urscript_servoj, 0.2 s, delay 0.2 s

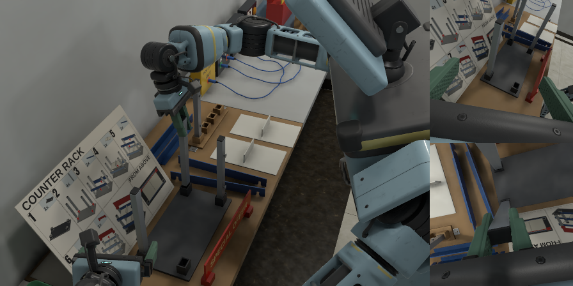R joints 109 28 -82 81 -77 103 -110, 506 -148 246, -25 6 -97, 25 97 0, 22. L joints 63 32 -6 76 -80 101 -63, 551 266 264, 5 -91 -40, -100 -5 -1, 110. Torso joints 465. Base. Camera 294 826 986, 10 -78 -62, -99 -13 -1
servoj([1.8966, 0.4972, -1.4318, 1.4148, -1.3475, 1.8045, -1.9239]) # right
rq_move(205) # right
servoj([1.0992, 0.5629, -0.1047, 1.3295, -1.3950, 1.7634, -1.1051]) # left
rq_move(0) # left
set_torso([0.465])
set_base([0.000, 0.000, 0.0000])

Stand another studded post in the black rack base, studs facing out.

servoj([1.8628, 0.5010, -1.4433, 1.4214, -1.3730, 1.7729, -1.9314]) # right
rq_move(255) # right
